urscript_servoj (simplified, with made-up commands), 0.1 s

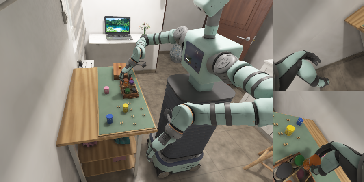R joints 56 56 -57 122 64 -87 86, 472 -132 129, 1 0 -100, 96 28 1, 31, tips 12 17 104, 21 60 105, 5 60 106. L joints 46 102 -61 121 65 -60 99, 442 438 146, 0 -1 -100, -90 -43 0, 50, tips 12 -8 104, 20 -70 105, 5 -70 105. Torso joints 251. Base. Camera 617 729 695, -20 -77 -60, -98 21 6
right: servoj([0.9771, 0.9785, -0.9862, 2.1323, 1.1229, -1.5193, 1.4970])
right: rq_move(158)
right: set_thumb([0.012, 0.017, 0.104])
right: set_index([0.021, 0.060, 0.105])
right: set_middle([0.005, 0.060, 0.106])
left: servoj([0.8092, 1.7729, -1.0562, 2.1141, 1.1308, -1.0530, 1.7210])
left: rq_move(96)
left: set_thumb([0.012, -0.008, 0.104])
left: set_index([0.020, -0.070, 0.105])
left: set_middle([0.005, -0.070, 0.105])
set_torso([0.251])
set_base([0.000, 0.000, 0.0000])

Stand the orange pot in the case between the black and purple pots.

right: servoj([0.9307, 1.0145, -1.0024, 2.2753, 1.1175, -1.6984, 1.7697])
right: rq_move(205)
right: set_thumb([0.013, 0.028, 0.102])
right: set_index([0.019, 0.055, 0.105])
right: set_middle([0.005, 0.055, 0.104])
left: servoj([0.8098, 1.7719, -1.0561, 2.1135, 1.1311, -1.0544, 1.7210])
left: rq_move(94)
left: set_index([0.020, -0.071, 0.105])
left: set_middle([0.005, -0.071, 0.105])
set_base([0.000, 0.000, -0.0004])
